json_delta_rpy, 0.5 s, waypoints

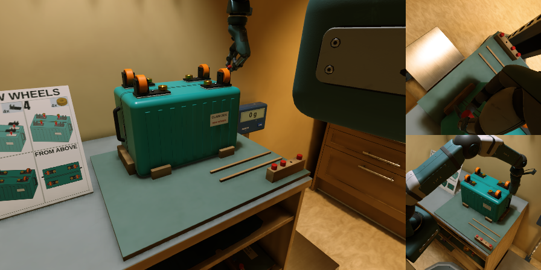R 643 -300 294, 61 -4 -79, -79 4 -61, 3, tips 15 34 125, 16 60 125, 7 45 63. Base. Camera 57 334 399, 69 -60 -41, -65 -76 1

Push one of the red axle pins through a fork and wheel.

{"arm": {"position": {"x": 38.2, "y": 13.5, "z": 3.9}, "rotation": {"roll": 2.2, "pitch": 6.2, "yaw": -5.2}, "grip": 0.00, "thumb": {"thumb_x": 0.9, "thumb_y": 10.0, "thumb_z": -2.8}, "index": {"index_x": 1.7, "index_y": -8.9, "index_z": -2.8}, "middle": {"middle_x": 0.0, "middle_y": 0.0, "middle_z": -0.1}}}
